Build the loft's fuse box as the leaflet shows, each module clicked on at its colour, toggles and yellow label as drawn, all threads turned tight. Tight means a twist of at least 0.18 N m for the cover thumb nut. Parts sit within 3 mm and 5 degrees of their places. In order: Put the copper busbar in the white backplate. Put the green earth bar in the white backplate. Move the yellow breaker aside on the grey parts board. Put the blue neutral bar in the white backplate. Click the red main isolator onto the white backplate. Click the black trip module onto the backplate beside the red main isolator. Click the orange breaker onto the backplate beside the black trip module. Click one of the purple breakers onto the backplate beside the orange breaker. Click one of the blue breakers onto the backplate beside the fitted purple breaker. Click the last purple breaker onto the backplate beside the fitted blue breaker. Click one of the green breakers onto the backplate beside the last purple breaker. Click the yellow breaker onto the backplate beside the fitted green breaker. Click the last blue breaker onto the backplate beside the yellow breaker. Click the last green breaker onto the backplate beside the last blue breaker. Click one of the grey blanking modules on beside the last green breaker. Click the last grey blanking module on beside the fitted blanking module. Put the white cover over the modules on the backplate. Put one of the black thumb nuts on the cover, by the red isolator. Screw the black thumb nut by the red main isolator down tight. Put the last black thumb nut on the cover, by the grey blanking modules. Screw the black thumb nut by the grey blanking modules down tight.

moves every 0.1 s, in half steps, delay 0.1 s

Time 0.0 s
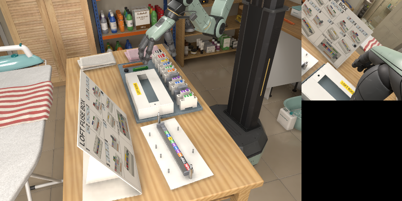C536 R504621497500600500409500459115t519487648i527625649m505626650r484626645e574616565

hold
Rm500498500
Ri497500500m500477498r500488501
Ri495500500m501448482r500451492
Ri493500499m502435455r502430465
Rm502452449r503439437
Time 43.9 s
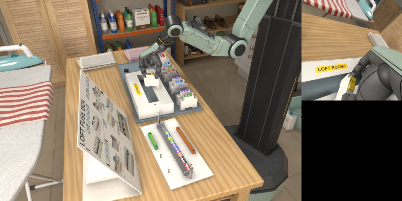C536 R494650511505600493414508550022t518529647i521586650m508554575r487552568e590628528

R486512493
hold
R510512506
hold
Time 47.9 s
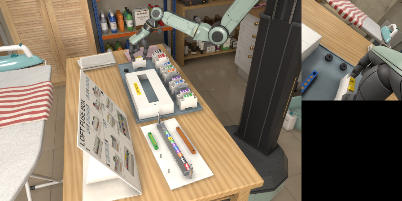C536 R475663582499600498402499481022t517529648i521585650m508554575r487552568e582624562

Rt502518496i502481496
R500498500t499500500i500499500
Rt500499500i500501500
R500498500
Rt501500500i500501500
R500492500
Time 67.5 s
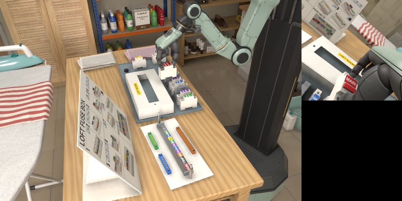C536 R513641516500600501404500472023t521527648i523584650m508554576r487552568e603643539

R509498391
R509498393498498500500
R509500395
R509498395t506534489
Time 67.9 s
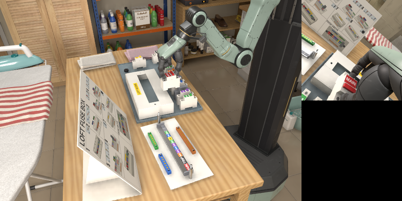C536 R515641492500600501405500470023t521527648i523584650m508554576r487552568e601642531

R509498393498498500500
R509498393
R509498393498498500500
R509498393
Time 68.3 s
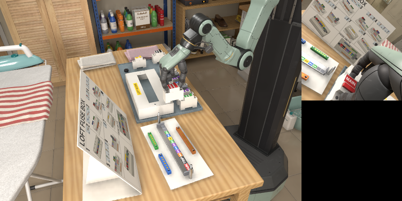C536 R517641468500600501405500469023t524527648i523584650m508554576r487552568e598639521

R509498393498498500500
R509498395
R509498393
R509498393498498502500
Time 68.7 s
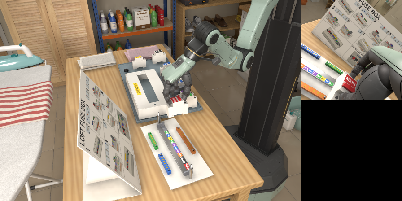C536 R518641445501600501405501469023t524527648i523584650m508554576r487552568e595635509

R509498395t502534489
R507500396498498500500
R507502396498498500500
R509510395
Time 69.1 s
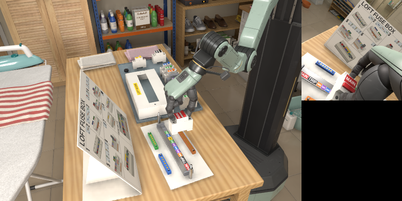C536 R520642421500600501405501467023t524527648i523584650m508554576r487552568e593628496

R509522397498498500500
R508542410
R507556426498498502500
R504558456
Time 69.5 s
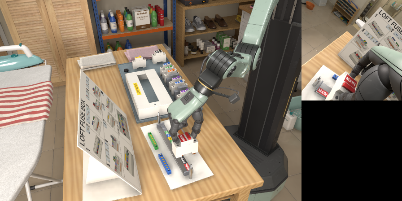C536 R522649400501600501406501466023t524527648i523584650m508554576r487552568e592619484

R501548482
R500526496
R500508502
hold
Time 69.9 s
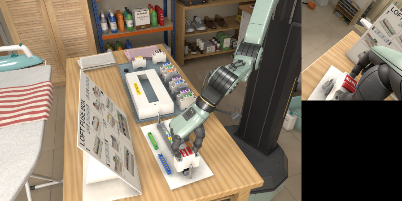C536 R523657395500600501406500466023t524527648i523584650m508554576r487552568e593618481

hold
hold
hold
R498498502t501534489
hold
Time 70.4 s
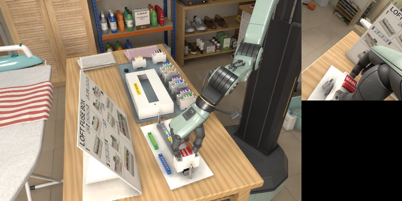C536 R523658395500600500406500466023t524527648i523584650m508554576r487552568e593618482

hold
hold
R502500498502498500500
R502504494506496502500
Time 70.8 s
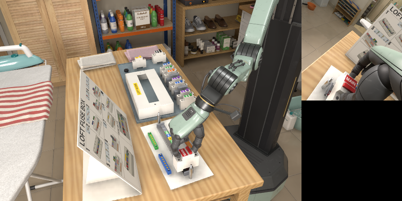C536 R522658395500600500406500466023t523527648i523584650m508554576r487552568e593618482

R502508494
R502512496
R500514500
R500516500
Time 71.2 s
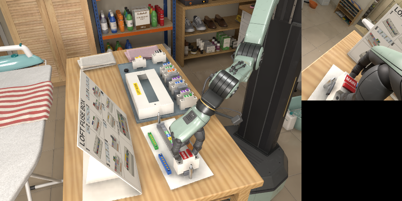C536 R523660394499600503407500464023t523527648i523584650m508554576r487552568e593617481

R500516500
R502518502
R502520502
R500522502
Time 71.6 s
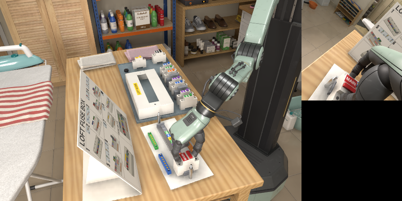C536 R523662394499600502407500464023t523527648i523584650m508554576r487552568e593617481

R500522502
R500518502
R500504502
R502490502
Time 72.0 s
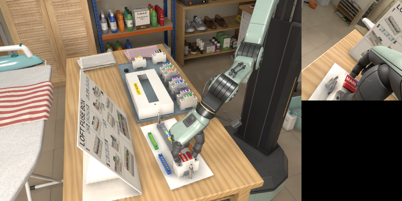C536 R523663394499600502407500464023t522527648i523584650m508554576r487552568e593618481

R502490502
R502490500
hold
hold
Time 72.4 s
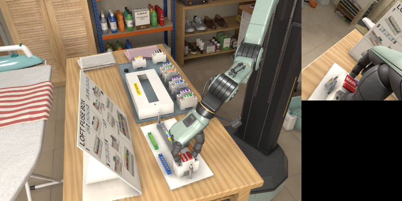C536 R523663394499600503407500464023t522527648i523584650m508554576r487552568e593618481

R500494500t501518496i500482496
R500496500t500501500i500500501
R500496502t500499500i500501500
hold
Ri501500499
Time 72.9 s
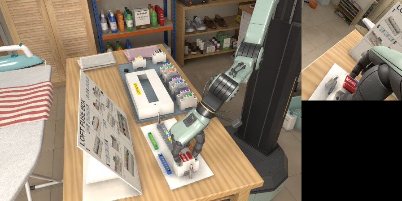C536 R523662394499600503407500464025t522526649i522586651m508554576r487552568e593618481

Rt500499500i501500500
Rt500496500i500504500m500500501r500500501
Rt499492500i499508500m500499506r500498505
Rt498494500i497508500m500498509r500499506
R500498502t498497500i497504500m500498509r500499506
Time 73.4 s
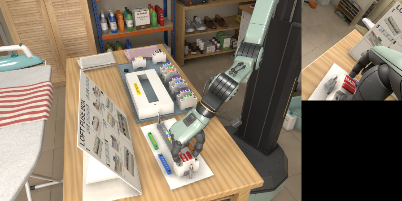C536 R523662394499600503407500464031t522522649i523590650m508554577r487552569e593618481

R501476512i498500500m500500507r500499506
R497456528m500501505r500498505
R495456558t499501500r500498504
R492466588500502500500
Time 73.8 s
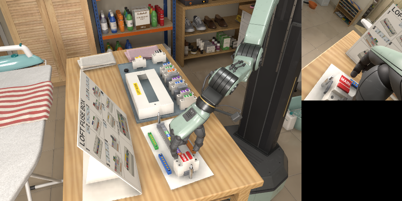C536 R523657397499600503407500464036t520518649i520594650m508552588r487549577e593619483

R489482603
R489494605r500500501
R489500607502502498500
R489502607
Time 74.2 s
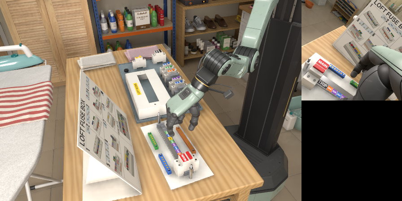C536 R521652418498600502406499465035t519519649i520594650m508553589r487548579e595629496

R489502607
R489502609502502498500
R489502607
R489502607500502500500
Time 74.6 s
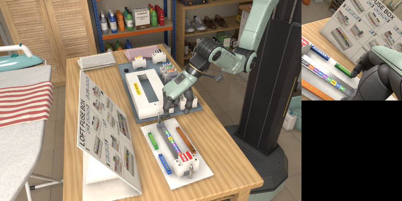C536 R519652441499600502406500466035t519519649i520594650m508553589r487548580e598636510

R489502607500502500500
R489502605
R489500605502502498500
R489500607
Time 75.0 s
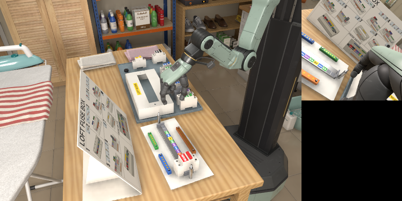C536 R516652465499600501406499467035t519519649i520594650m508553589r487548580e602641522

R489502607502502500500
R489502605
R489500605500502500500
R489500605
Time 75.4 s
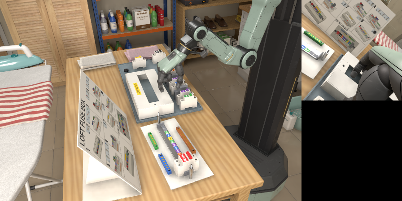C536 R514652488499600501405499468035t519519649i520594650m508553589r487548580e606643532

R489500605502502500500
R491500605502504498500
R491500605
R489500605
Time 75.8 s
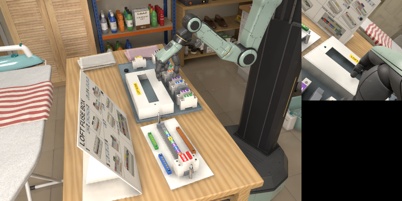C536 R512652511500600500405500470035t519519649i520594650m508553589r487548580e609644538

R489500605
R489500605502502500500
R489500607
R489500607500502500500
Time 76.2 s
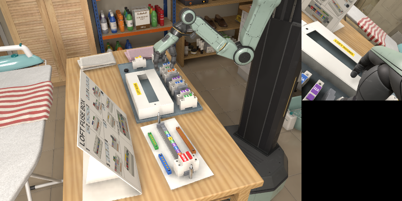C536 R510652535500600500404500470035t519519649i520594650m508553589r487548580e608644544

R489500605500502500500
R489502605
R489500605502502500500
R489500605
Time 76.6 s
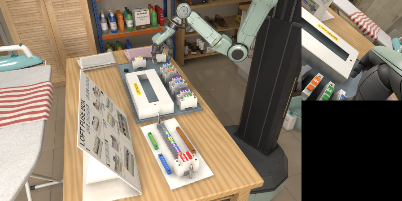C536 R508653558500600500404500471035t519519649i520594650m508553589r487548580e604643550

R489498605500504500500
R491500605
R491500603
R490500599502502500500
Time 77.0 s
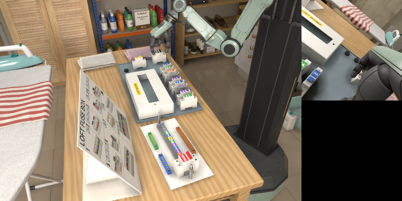C536 R506653581500600499404500473035t519519649i520594650m508553589r487548580e598640559

R491504576
R494510550
R499508524
hold
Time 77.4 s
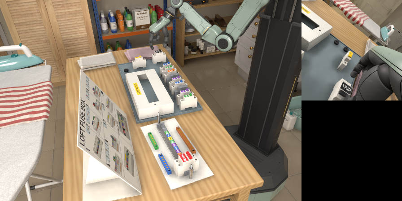C536 R504654599500600499404500474035t519519649i520594650m508553589r487548580e594636568

hold
hold
hold
hold
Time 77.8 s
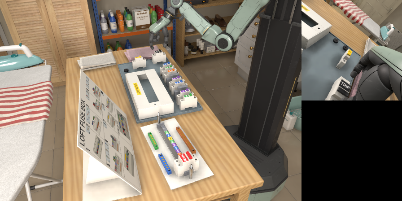C536 R504654599500600500403500474035t519519649i520594650m508553589r487548580e594636568

hold
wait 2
R500520498
R500538498
R502540498
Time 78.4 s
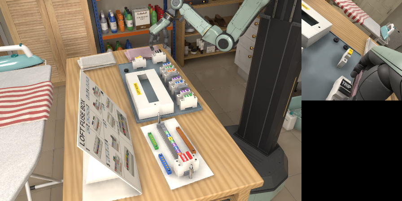C536 R504657599500600500403500474035t519519649i520594650m508553589r487548580e594637567

R500530500
R500516500
hold
hold
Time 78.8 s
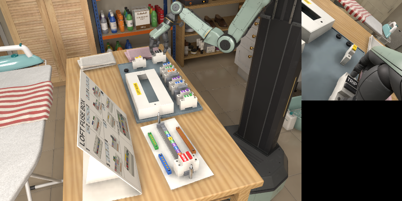C536 R504662599500600500403500474035t519519649i520594650m508553589r487548580e596638566

Rt500503500i500497500
Rt500507500i500493500
Rt500510500i500490500
Rt500501500i500499500
Rt501508499i501491499m500500499r500500498
Rt502521495i503479495m500500496r500500496
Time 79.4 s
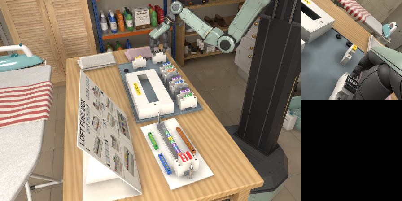C536 R504662599500600500403500474025t519526649i520587650m508553589r487548580e597638566

Rt503535490i505465489
Rt503535489i505466488m500500496r500500496
R502500500t503536488i506465487m500500496r500500497
Ri506465488m500500496r500500497
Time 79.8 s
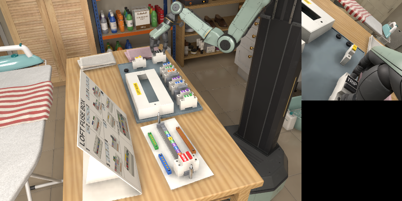C536 R504662599500600500403500474022t520528648i520585650m508553585r487548576e597638566

Rm500500496r500500497
Rm500500496r500501497
hold
R500484500t504534489i506466488m500500497r500501497
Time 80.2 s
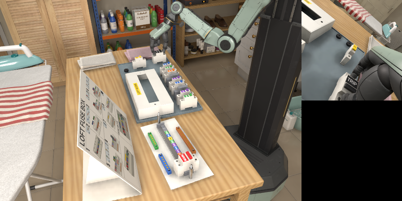C536 R504662599500600500403500474022t519528648i520585650m508553581r487549572e597638566

R500456500t504533490i506467489m500501497r500501497
R499430486t503532490i505468490
R502416462t503531491i504469490r500502498
R505426434
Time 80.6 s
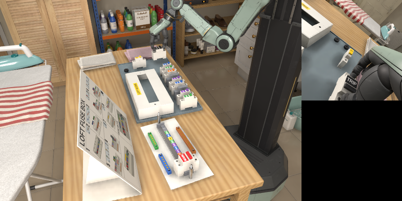C536 R504656599500600500403500474022t519528648i521585650m508554577r487550569e594637567

R508448410t503530491i505470491
R509470395498498498500
R509482393
R509492391t503529491i505471491
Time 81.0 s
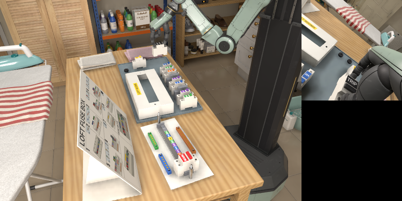C536 R506642580500600500404500474022t519528648i520585650m508554576r487552567e593638561

R509496391500498500500
R509498391
R509498391498498500500t503530491i504469490
R511500391498498500500
